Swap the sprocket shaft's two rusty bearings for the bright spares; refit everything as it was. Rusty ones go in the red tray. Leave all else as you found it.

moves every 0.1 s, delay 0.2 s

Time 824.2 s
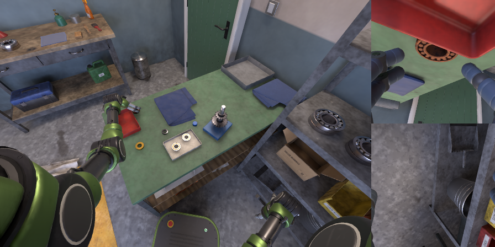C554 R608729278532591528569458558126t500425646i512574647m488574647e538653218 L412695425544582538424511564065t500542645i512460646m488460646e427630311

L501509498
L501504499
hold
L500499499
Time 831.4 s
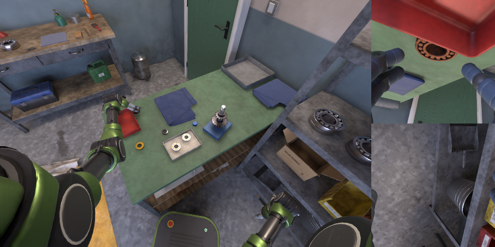C554 R608729278532591528569458558126t500425646i512574647m488574647e538653218 L412693425543582538424511564065t500542645i512460646m488460646e427631311

L501514499
L501509499
hold
hold
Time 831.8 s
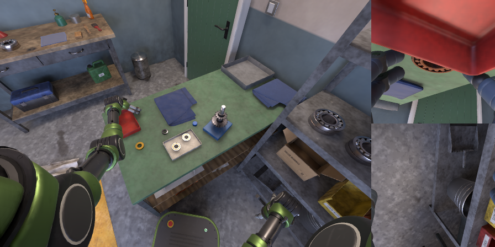C554 R608729278532591528569458558126t500425646i512574647m488574647e538653217 L413699425543582538424511564065t500542645i512460646m488460646e427630312

L500499499
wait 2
L500493499
L500487499t500499500
L501482499
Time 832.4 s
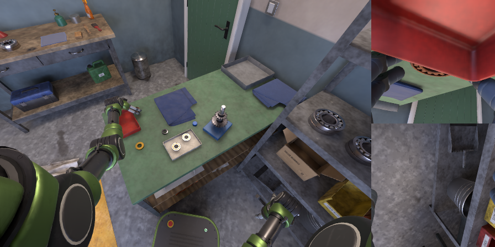C554 R608729278532591528569458558126t500425646i512574647m488574647e538653218 L412699425543582538424511564065t500542645i512460646m488460646e427630312

L501482498
L501487498
hold
hold
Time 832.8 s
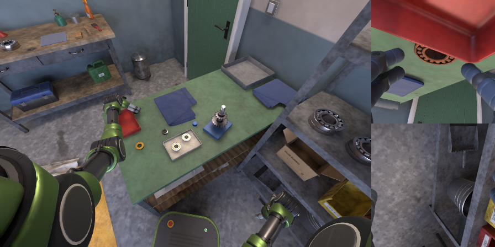C554 R608729278532591528569458558126t500425646i512574647m488574647e538653218 L412694425543582538424511564064t500541645i512460646m488460646e427631311

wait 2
L500505499
L500512499
L500516499
L500515499
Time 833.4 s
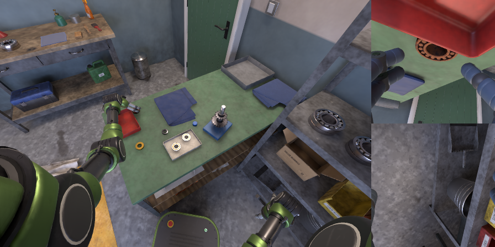C554 R608729278532591528569458558126t500425646i512574647m488574647e538653218 L412695425543582538424511564064t500541645i512460646m488460646e427631311

hold
L500504498
hold
hold
